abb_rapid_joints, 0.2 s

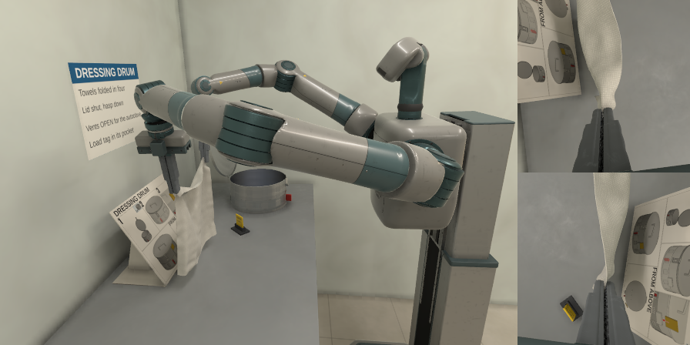R joints 125 21 -126 71 -43 76 -55, 709 -137 362, 0 21 -98, 100 0 0, 2. L joints 112 28 -99 72 -64 89 -46, 708 157 361, 1 -21 -98, -100 0 -1, 2. Torso joints 707. Base. Camera 346 956 667, 14 -94 -31, -99 -14 -4
T_ROB_R: MoveAbsJ [124.7,21.5,-125.7,70.8,-42.9,75.9,-55.1], vmax, fine, tool0;
T_ROB_R: g_MoveTo 1.9;
T_ROB_L: MoveAbsJ [112.1,28.5,-99.3,72.0,-63.7,88.7,-46.5], vmax, fine, tool0;
T_ROB_L: g_MoveTo 1.6;
Set_torso [707.2];
Set_base [0.0,0.0,0.0];

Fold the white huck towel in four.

T_ROB_R: MoveAbsJ [124.7,21.5,-125.6,70.8,-42.9,75.9,-55.2], vmax, fine, tool0;
T_ROB_R: g_MoveTo 0.0;
T_ROB_L: g_MoveTo 0.0;
Set_base [0.1,0.0,0.0];
